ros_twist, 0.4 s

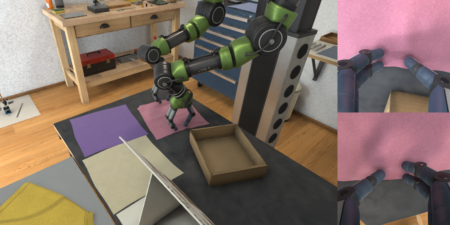R 351 -183 22, 3 0 -100, 98 -17 3, 26, tips 0 -22 145, 12 21 146, -12 21 146. L 388 14 18, 3 3 -100, -99 17 -2, 32, tips 0 26 146, 12 -23 146, -12 -24 147. Base. Camera 826 645 617, -43 -70 -58, -86 51 1

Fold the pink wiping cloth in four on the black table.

right_twist: {linear: {x: -0.002, y: -0.001, z: -0.004}, angular: {x: 0.00, y: 0.00, z: 0.00}}
right_gripper: {position: 0.030}
right_thumb: {thumb_x: 0.000, thumb_y: -0.004, thumb_z: 0.000}
right_index: {index_x: 0.000, index_y: 0.003, index_z: 0.000}
right_middle: {middle_x: 0.000, middle_y: 0.004, middle_z: 0.000}
left_twist: {linear: {x: -0.001, y: -0.001, z: 0.000}, angular: {x: 0.00, y: 0.00, z: 0.00}}
left_gripper: {position: 0.033}
left_thumb: {thumb_x: 0.000, thumb_y: -0.005, thumb_z: -0.003}
left_index: {index_x: 0.000, index_y: 0.000, index_z: 0.000}
left_middle: {middle_x: 0.000, middle_y: 0.000, middle_z: 0.000}
cmd_vel: {linear: {x: 0.000, y: 0.000}, angular: {z: 0.000}}
